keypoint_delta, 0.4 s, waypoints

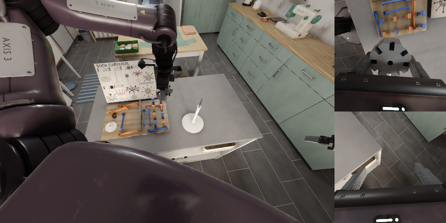R 571 387 108, 40 83 39, 86 -20 -47, 110. L -14 409 383, -1 100 0, 14 0 99, 80. Base. Head 22 57. Camera 1611, 0 84 54, 100 0 0

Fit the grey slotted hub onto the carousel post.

R500500500 L647502496506500490493501513 B500500500 E501500
